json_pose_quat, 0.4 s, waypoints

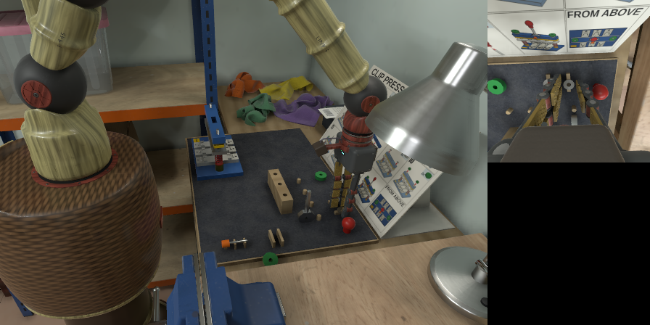R 647 -107 0, 0 0 -100, 4 -100 0, 29. Camera 309 -720 551, 13 83 -55, 99 -15 0
{"arm": {"position": [0.647, -0.107, 0.000], "rotation": [0.002, 1.000, 0.021, -0.002], "gripper": 0.029}}

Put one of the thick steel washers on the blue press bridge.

{"arm": {"position": [0.648, -0.107, -0.007], "rotation": [0.002, 1.000, 0.021, -0.003], "gripper": 0.015}}
